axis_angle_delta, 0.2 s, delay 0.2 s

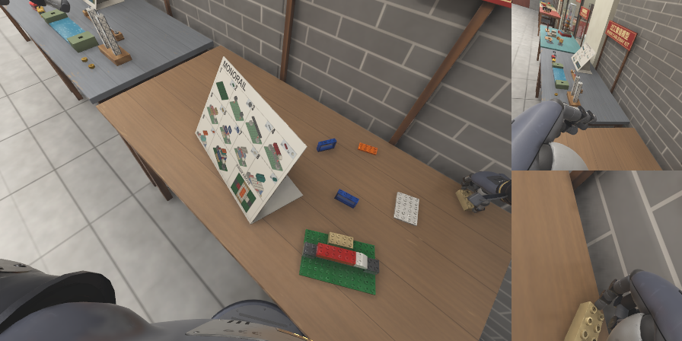R 606 -542 28, 5 -25 -97, 98 18 0, 40, tips 15 8 125, 15 83 126, 7 43 73, -10 40 65, -21 39 59. L 420 368 560, 73 -39 -56, -52 -85 -8, 96, tips 15 12 123, 21 -106 124, 4 -106 125, -13 -107 122, -28 -104 102. Base. Head 13 55. Camera 120 16 681, 55 12 -82, 22 -98 0

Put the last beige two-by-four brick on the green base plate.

right position: 0.0 0.0 -0.8; gripper: 5.3; thumb: 0.0 -0.7 -0.1; index: -0.1 1.0 -0.1; middle: 0.0 0.0 0.2; ring: 0.0 0.0 0.1; little: 0.0 0.0 0.1
left position: 0.0 0.0 0.0
